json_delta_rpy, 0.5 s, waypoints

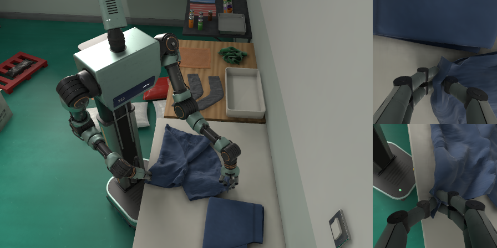R 276 -106 64, 3 51 -86, 77 54 34, 0, tips 0 -4 144, 12 9 146, -12 9 146. L 604 166 60, 17 -5 -98, -74 -66 -9, 0, tips 0 12 146, 12 -1 147, -12 -1 147. Base. Camera 960 -511 1336, -47 47 -74, 70 71 1

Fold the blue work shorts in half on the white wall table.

{"right": {"position": {"x": 0.0, "y": -0.7, "z": 4.4}, "thumb": {"thumb_x": 0.0, "thumb_y": 26.5, "thumb_z": -17.9}, "index": {"index_x": 0.0, "index_y": -21.7, "index_z": -11.1}, "middle": {"middle_x": 0.0, "middle_y": -22.0, "middle_z": -11.2}}, "left": {"position": {"x": 7.6, "y": 10.4, "z": 4.6}, "rotation": {"roll": 0.8, "pitch": -2.2, "yaw": -0.1}, "thumb": {"thumb_x": 0.0, "thumb_y": -15.2, "thumb_z": -6.5}, "index": {"index_x": 0.0, "index_y": 12.9, "index_z": -6.8}, "middle": {"middle_x": 0.0, "middle_y": 11.7, "middle_z": -6.1}}, "base": {"forward": 0.0, "left": -0.1, "turn_left": 0.0}}
